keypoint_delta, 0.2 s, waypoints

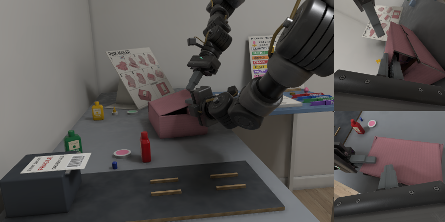R 73 164 965, -54 75 -39, -59 0 81, 0. L 64 205 896, -39 9 92, 25 97 1, 7. Base. Camera 305, -1 25 97, 100 5 0

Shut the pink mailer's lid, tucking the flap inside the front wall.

R486514507503500497498500504 L500500500503515500496485500 B500500500
